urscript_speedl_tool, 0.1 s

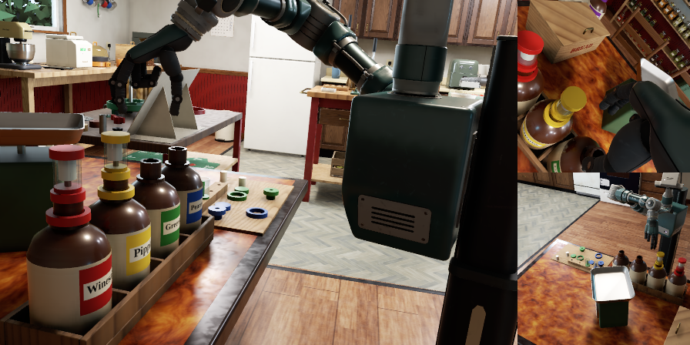R -175 110 799, 0 100 0, -99 0 -12, 69, tips 15 6 125, 24 90 126, 6 91 126, -10 40 66, -21 39 60. Base. Camera 1202, 2 25 97, 100 -7 0

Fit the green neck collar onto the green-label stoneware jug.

speedl(in_tool([-0.157, -0.039, 0.037, 0.01, 0.01, 0.70]), a=5)
rq_move(74)
set_thumb([0.000, 0.000, 0.000])
set_index([0.000, 0.000, 0.000])
set_middle([0.000, 0.000, 0.000])
set_ring([0.000, 0.000, 0.000])
set_little([0.000, 0.000, 0.000])
set_base([0.000, 0.000, 0.00])
